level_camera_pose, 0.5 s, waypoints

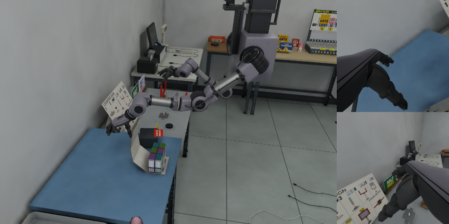R -29 765 1939, -70 71 9, -10 -23 97, 96, tips 15 -12 123, 26 105 124, 5 106 125, -16 106 122, -40 102 103. L -234 869 1371, -4 100 0, 99 4 -15, 96, tips 15 12 123, 26 -106 124, 5 -106 126, -11 -40 66, -27 -38 59. Base. Camera 1865, 1 47 88, 100 -3 0
R493691735430571509490477597096t500500500i500500500m500500500r500500500l500500500 L441717593496600500599504485096t500500500i500500500m500500500r500500500l500500500 B500500500

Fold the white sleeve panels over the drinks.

L467719589502600499599498486096r500500499
